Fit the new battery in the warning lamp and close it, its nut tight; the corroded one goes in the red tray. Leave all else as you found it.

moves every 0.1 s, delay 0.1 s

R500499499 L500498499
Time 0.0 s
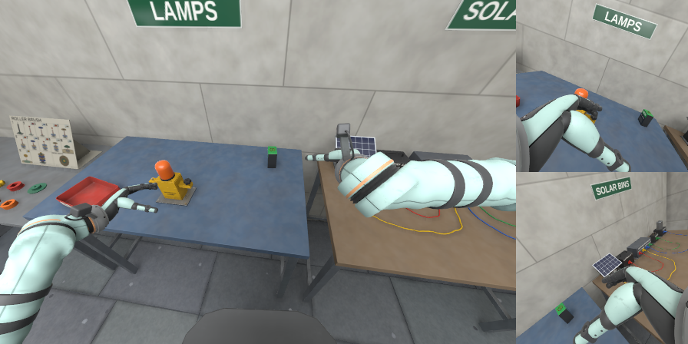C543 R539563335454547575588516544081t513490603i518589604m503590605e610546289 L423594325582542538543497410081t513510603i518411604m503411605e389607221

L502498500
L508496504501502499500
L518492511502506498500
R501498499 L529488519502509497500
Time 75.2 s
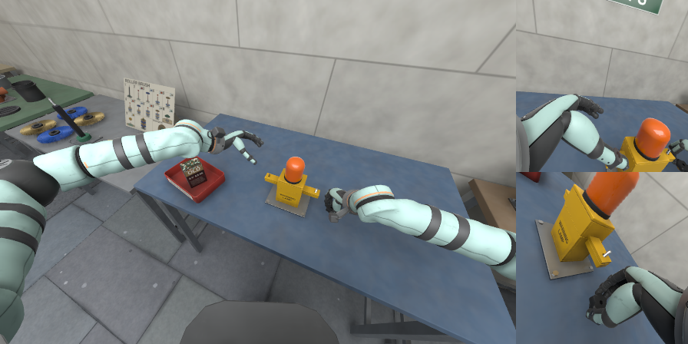C547 R557619325500600500494500600023t513521604i517556605m503556605e622573262 L494582351580558484481500402074t513505605i518418605m503417605e393555292

R490458507500512500500 L482500504e492496494
R488467509500514500500 L493500501500499500500
R486476510500515500500t501520494
R486483510500516500500
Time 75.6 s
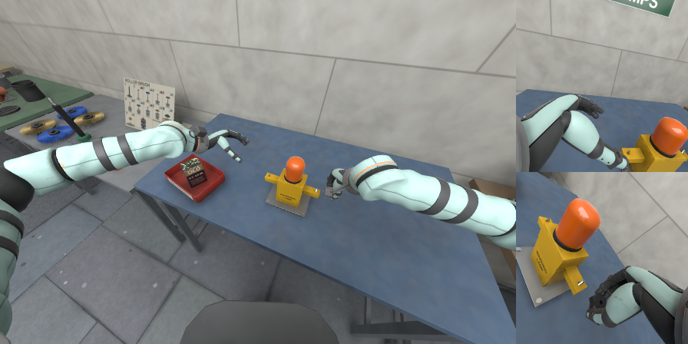C547 R553602328500600500511500599023t513521604i517556605m503556605e618566273 L485583353581557487484500401074t513505605i518418605m503417605e389553289

R486491509500516500500
R486498509500516500500
R489504507500512500500
R494511503500506500500
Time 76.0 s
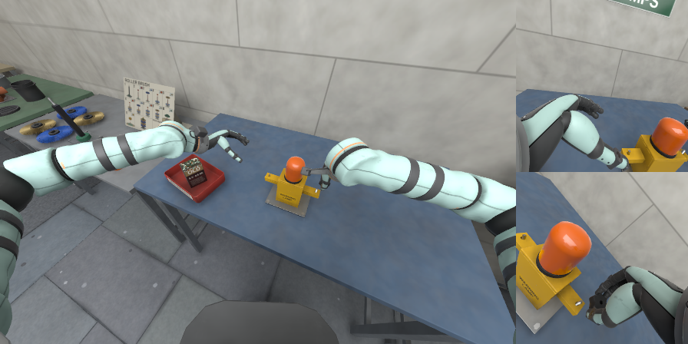C547 R546598333500600500535500594023t513521604i517556605m503556605e608562285 L485583353581557487484500401074t513505605i518418605m503417605e389553288

R498511500
R500504498501501500500
R501500498
hold
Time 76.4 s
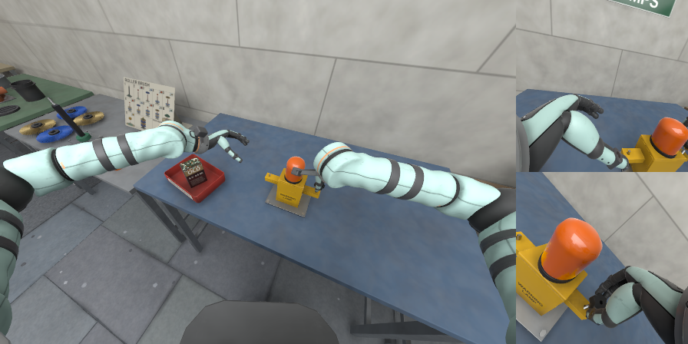C547 R545602334500600500541500591023t513521604i517556605m503556605e605564287 L485583352581557487484500401074t513505605i518418605m503417605e389553288

R500498499
R499499500
R498500501
R498501500
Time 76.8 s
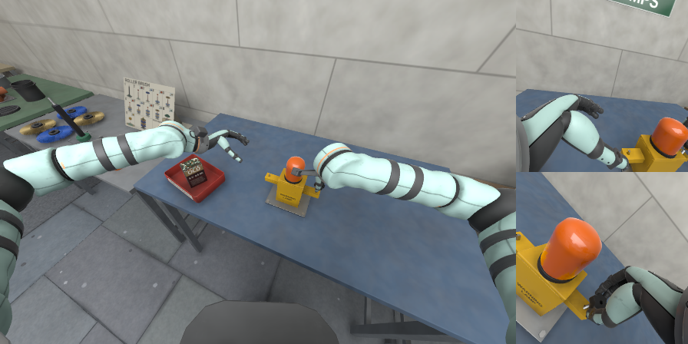C547 R545602334501600500541499591023t513521604i517556605m503556605e605564287 L485583353581557487484500401074t513505605i518418605m503417605e389553288

R499502499t500520494
R500504499
R500506499
R500505499
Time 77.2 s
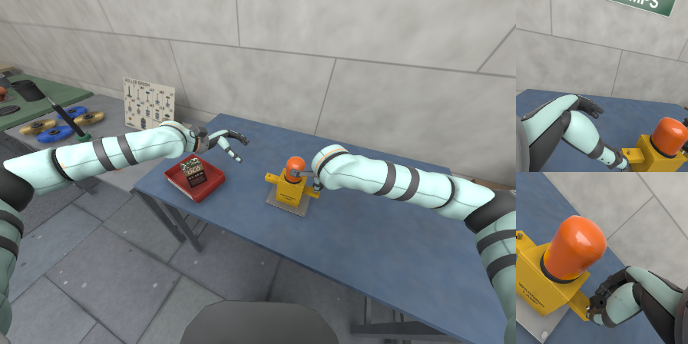C547 R544604334501600500541500591023t513521604i517555605m503557605e605566287 L485583352581557487484500401074t513505605i518418605m503417605e389553288

R500501499500500501500
R500499499
hold
hold
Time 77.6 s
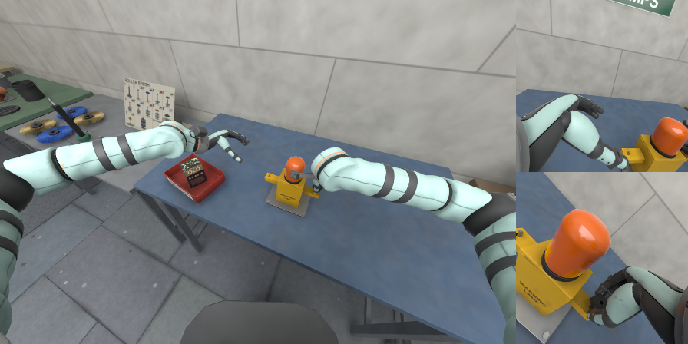C547 R544606334500600500541500591023t512521604i517555605m503557605e605567286 L485583353581557487484500401074t513505605i518418605m503417605e389553288

hold
hold
R501498498
hold
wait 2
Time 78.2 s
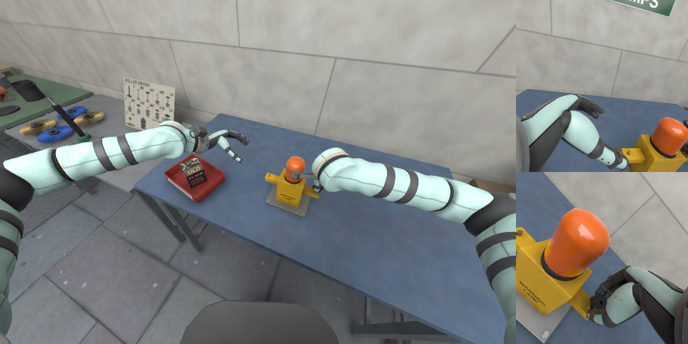C547 R544606334500600500541500591023t512521604i517555605m503557605e605567286 L485583352581557487484500401074t513505605i518418605m503417605e389553288

R500500499t501510498i500493499m501496499
R500502499t500501500i500499500m500499500
Rt500499500i500501500m500501500
Rt500499500i500501500m500501500
Rt500498500i500502500m500502500
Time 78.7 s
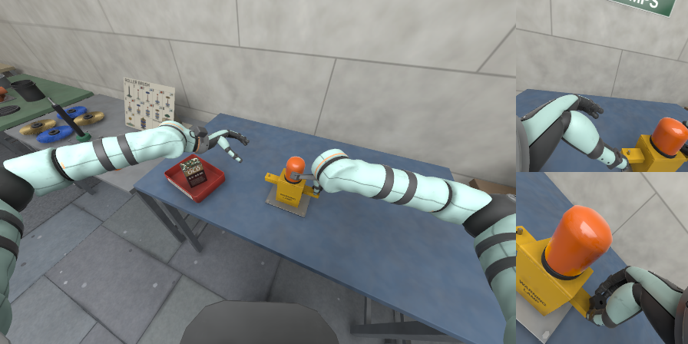C547 R544606334500600500541500591026t512519605i518557606m503558605e605567286 L485583352581557487484500401074t513505605i518418605m503417605e389553288

R498498498t500498500i500503500m500503500
R488497493t500496500i500506500m500505500
R481495489
R494496490t501498500m501500499
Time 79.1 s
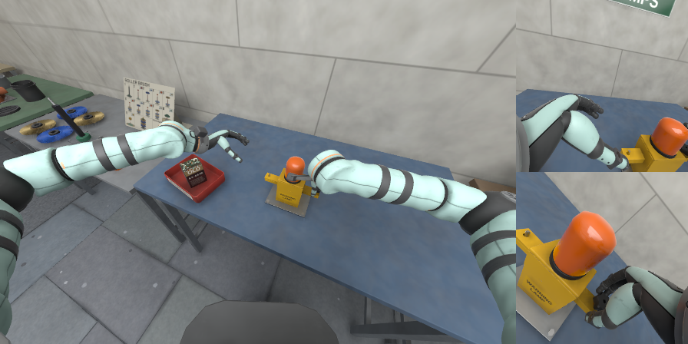C547 R541606333500600500541500591037t512516605i518562606m502568606e603567287 L485583352581557487484500401074t513505605i518418605m503417605e388553288

R511497491m502493498
R519498487m501490498
R521498486i499496499m500489498
R520498503i498490499m500491498
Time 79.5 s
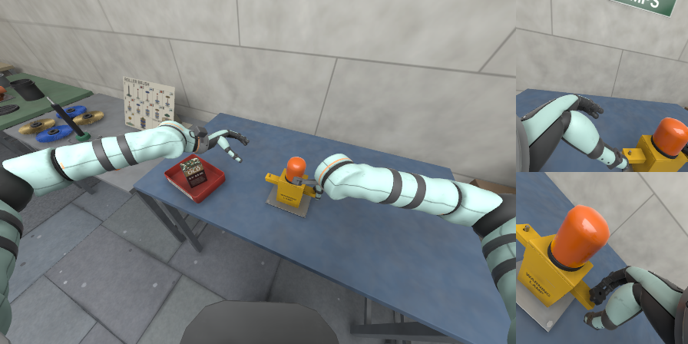C547 R546605329500600500541500591042t513515605i519572606m504566605e607566284 L485583352581557487484500401074t513505605i518418605m503417605e389553287

R516499522i499489499m500498500
R500499522i500497500m500502501
R483499513i500501500
R478499510
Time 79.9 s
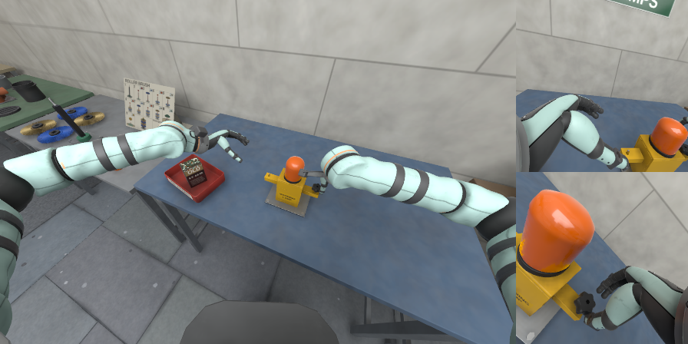C547 R548606336500600500541500591037t509513605i518562605m504562605e608566284 L485583353581557487484500401074t513505605i518418605m503417605e388553289

R479498510t506505500
R480498493t507509500
R485499474t504508499
R501498476t501502500
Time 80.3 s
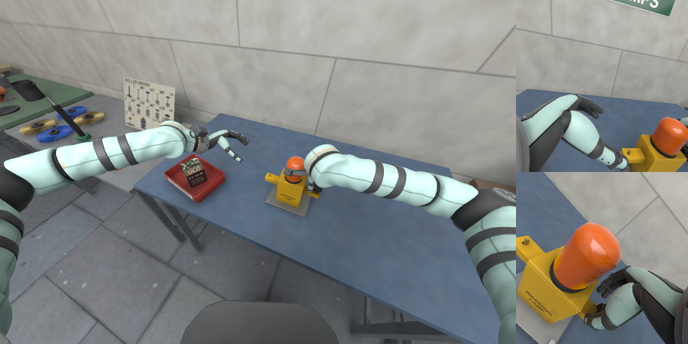C547 R540606335500600500541500591036t513515604i518563605m504563605e601567289 L485583353581557487484500401074t513505605i518418605m503417605e389553288

R516498486t499499500
R523499486
R522499485m498490498
R520499503i499491500m499491498
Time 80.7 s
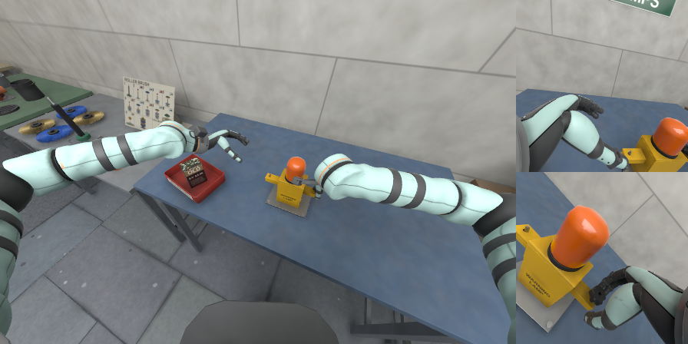C547 R546606329500600501541499591041t513515604i519572605m504566606e607565284 L485583352581557487484500401074t513505605i518418605m503417605e389553287

R516498523i499490499m499498499
R500499522i500496500m500501500
R484499512i500500501m500502501
R478499510i500501500e479507515
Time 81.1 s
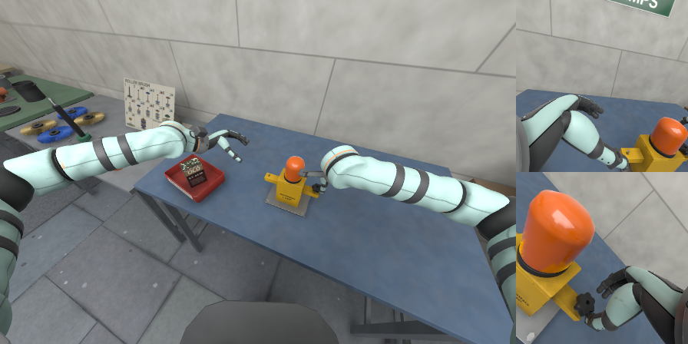C547 R548606336500600500541500591037t509513604i518562605m503562605e608566284 L485583353581557487484500401074t513505605i518418605m503417605e388553289

R478498510t506504501i500501500e479507514
R480498493t508509501
R485499474t504507500
R501498476t501502500
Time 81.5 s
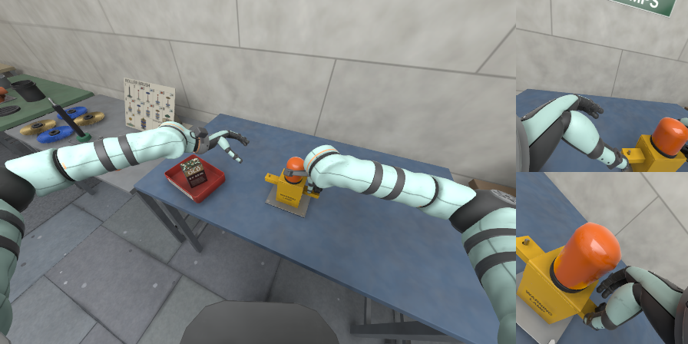C547 R540606335500600500541500591036t513515605i518563605m503563605e601568288 L485584353581557487484500401074t513505605i518418605m503417605e389553288

R517498486t499500500
R523499486
R522499485m499490498
R520499503i498491500m500492498
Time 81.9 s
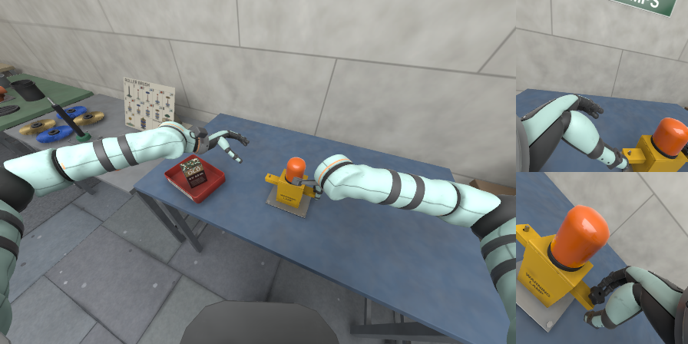C547 R546606329500600501541500591041t513516605i519572606m503566606e607566284 L485584352581557487484500401074t513505605i518418605m503417605e389553287

R516499523i499489499m500498499
R500499522i500496499m500501500
R483499512i500501500m500502501
R478498510
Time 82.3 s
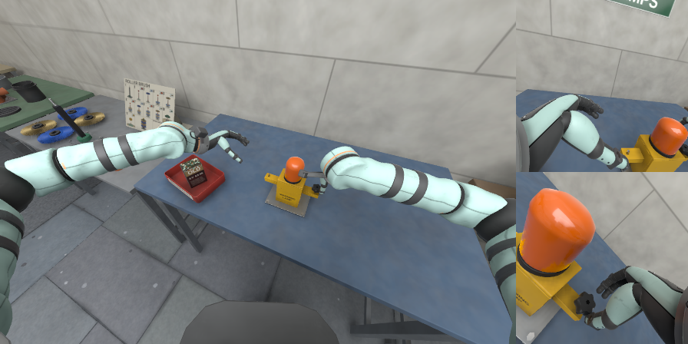C547 R548606337500600500541500591036t509513605i518561605m503562605e608567284 L485583353581557487484500401074t513505605i518418605m503417605e389553289

R479498510
R480498493t508509500
R485499474t505508499
R501498476t501502500
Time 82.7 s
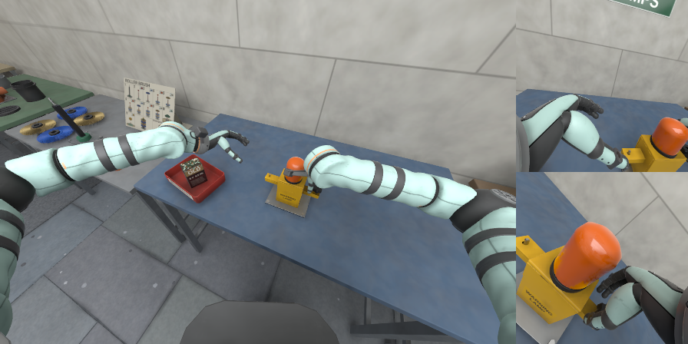C547 R540606335500600500541500591036t513515605i518564605m503564605e601567288 L485584353581557487484500401074t513505605i518418605m503417605e389553288

R517498486t499499500
R523499486m499492499
R522500485t499499500m499490498e517501484
R520499503i499491499m499492498e510504489
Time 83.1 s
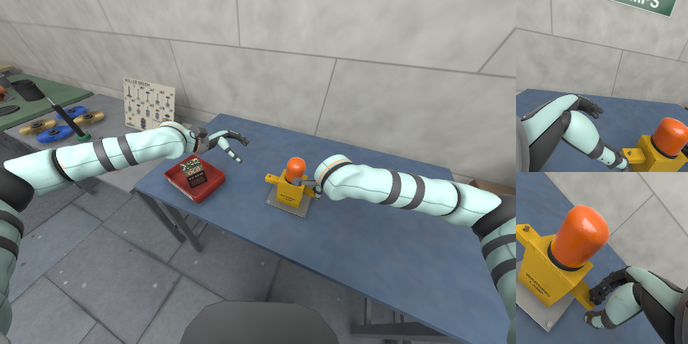C547 R546606329500600501541499591041t514515605i519572606m504566606e607566284 L485584352581557487484500401074t513505605i518418605m503417605e389553288

R516499523i499489499m500499499
R500499522i500496500
R483499512i500500501m500502501
R478499510i500502500
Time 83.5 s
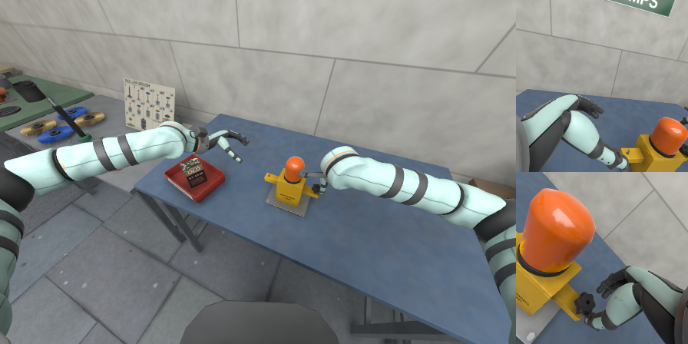C547 R548606336500600500541500591037t509513605i518562605m504563605e608567283 L485583353581557487484500401074t513505605i518418605m503417605e388553289

R479498510t506504500
R481498493t507509500
R485499474
R501498476t500502500
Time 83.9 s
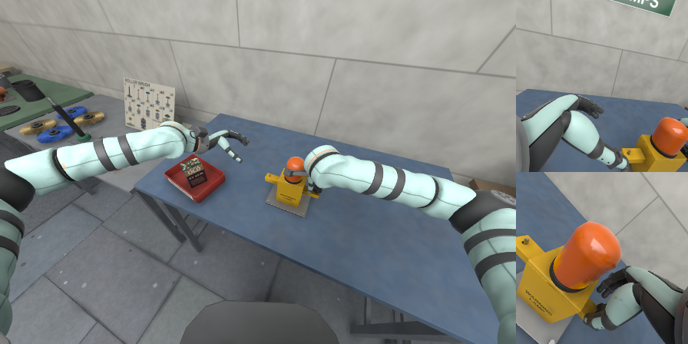C547 R540606335500600500541500591036t513515605i518564605m503564605e601568288 L485583353581557487484500401074t513505605i518418605m503417605e389553288

R517498486t499500500
R522499486t499499500m499492498
R521499485m499490498
R520499503i499491500m500492498
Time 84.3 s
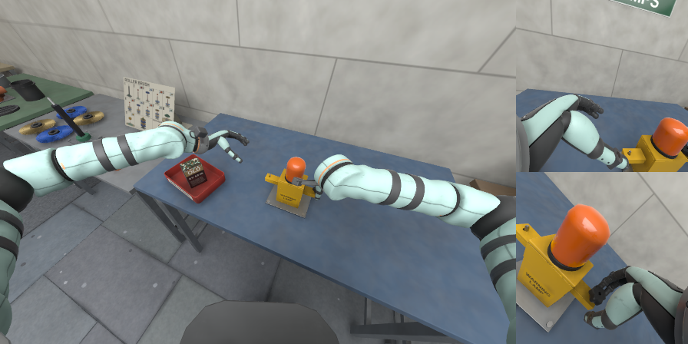C547 R546606329500600501541499591041t513516605i519572605m503566605e607567284 L485583352581557487484500401074t513505605i518418605m503417605e389553287

R516499523i499489500m500498500
R500499522i500496500m500501501
R484499512i499500500m500502501
R478498510i500502500
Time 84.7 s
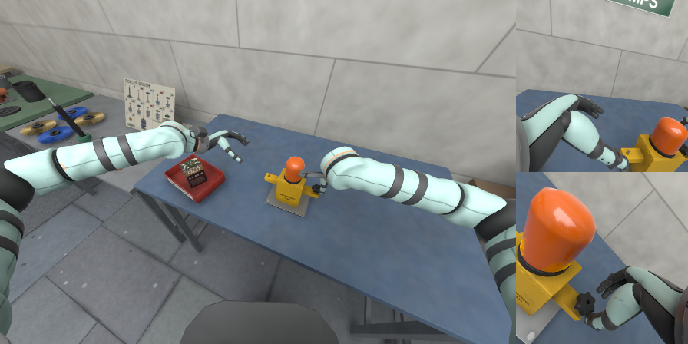C547 R548606336500600500541500591037t509513604i518562605m503562605e608567283 L485583353581557487484500401074t513505605i518418605m503417605e389553289

R479498510t506504500m500501500
R480498493t507509500
R485499474t504507500
R501499476t501502500e505502495
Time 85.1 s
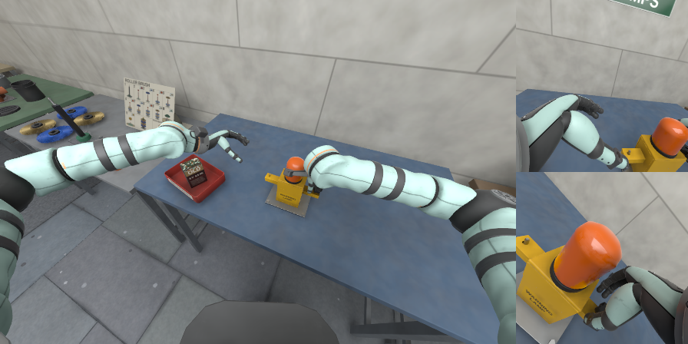C547 R540606335500600500541500591036t513515604i518564605m503563605e601568288 L485583353581557487484500401074t513505605i518418605m503417605e389553288

R517498486t499500500
R522499486m499492499
R520499483t499499500m499489498
R512499486i498491499m499491498
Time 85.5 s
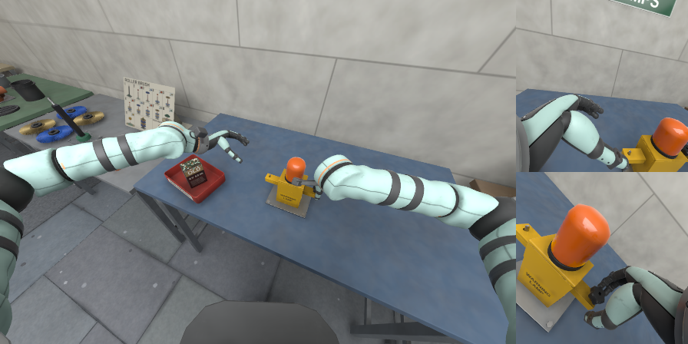C547 R546606329500600501541499591041t513516604i519573606m504566606e606567284 L485583352581557487484500401074t513505605i518418605m503417605e389553287

Ri499488499m500498499
R500499498i500489499m500502500
Ri500491500m500503501
R500499503
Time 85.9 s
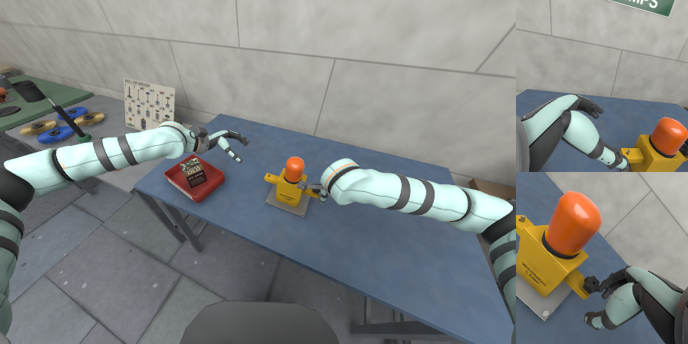C547 R548606327500600501541500591036t513515604i517564605m503562605e609567282 L485583353581557487484500401074t513505605i518418605m503417605e389553289

R507498516
R510498527i501496499
R499499521i501501500
R485499511i501504500
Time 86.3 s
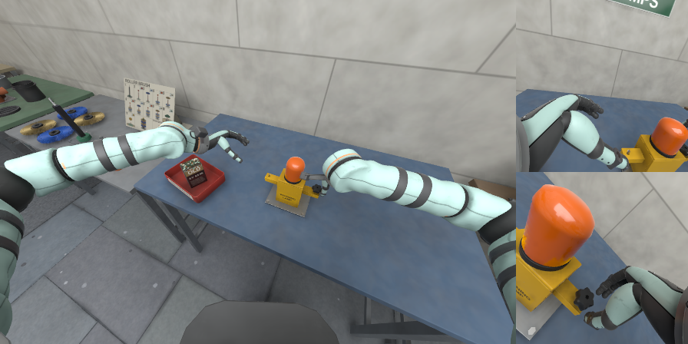C547 R550606335500600500541500591033t513515604i517558605m503564605e609567282 L485583353581557487484500401074t513505605i518418605m503417605e389553289

R479498510i500505501
R478498510t507504500
R480499494t508509500i500502500
R485499475t504507500
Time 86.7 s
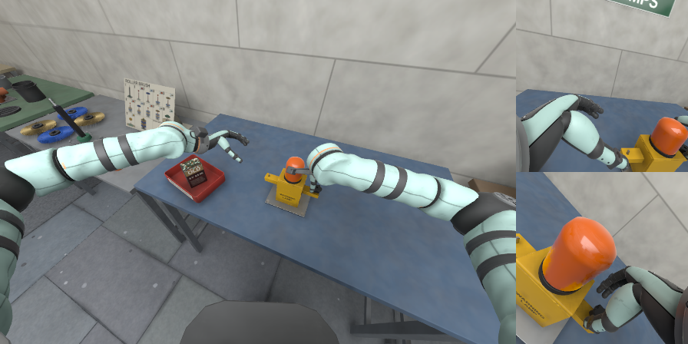C547 R542606339500600500541500591038t512512604i518563606m503564605e602569288 L485583353581557487484500401074t513505605i518418605m503417605e389553289

R501498476t500502500
R517498486t499499500
R523499486m499492499
R522499485t499499500m499490498
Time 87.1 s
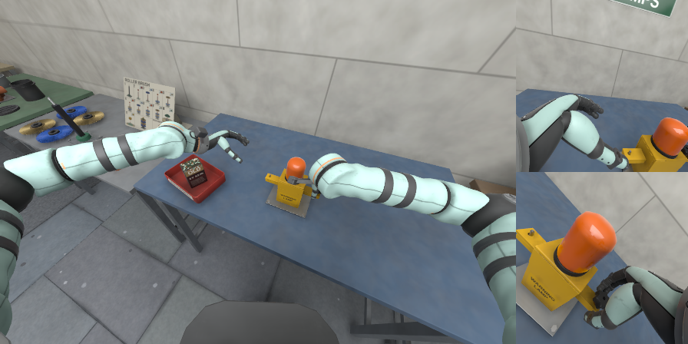C547 R544606330500600501541499591041t514516604i519568606m503571606e605567285 L485583352581557487484500401074t513505605i518418605m503417605e389553288

R520499503i498492500m500492498e510503489
R516499523i498489499m500499499
R500499522i500496500m500501501
R483499512i501500500m500502501
